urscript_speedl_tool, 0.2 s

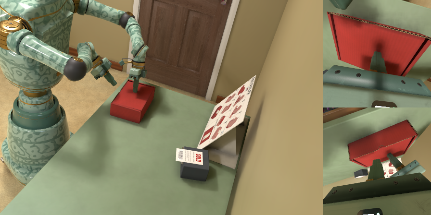R -100 940 1425, 70 71 -12, 30 -14 94, 0. L 11 984 1452, 1 96 -28, 29 26 92, 0. Base. Camera 1830, 9 59 80, 99 -15 0

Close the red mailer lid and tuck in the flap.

speedl(in_tool([0.000, 0.000, 0.000, 0.00, 0.00, 0.00]), a=5) # right
rq_move(255) # right
speedl(in_tool([-0.005, -0.015, -0.057, 0.00, 0.00, 0.00]), a=5) # left
rq_move(255) # left
set_base([0.000, 0.000, 0.00])
